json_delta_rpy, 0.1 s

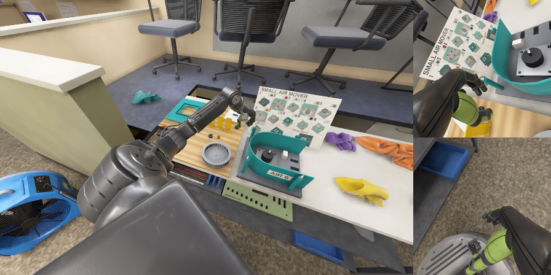R 141 -259 500, 16 70 -69, 54 -65 -53, 96, tips 15 -12 123, 21 106 124, 4 106 125, -13 107 122, -28 104 102. L 576 364 936, 7 12 -99, -93 36 -2, 35, tips 15 -22 125, 24 -72 125, 6 -72 125, -10 -40 66, -22 -39 60. Base. Head 50 47. Camera 72 62 1424, 44 53 -73, 77 -64 0

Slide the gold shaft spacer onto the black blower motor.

{"right": {"position": {"x": -0.3, "y": 0.3, "z": 0.3}}, "left": {"position": {"x": -10.7, "y": 20.7, "z": -0.6}, "rotation": {"roll": -1.8, "pitch": 0.5, "yaw": 3.6}, "grip": 0.37}}
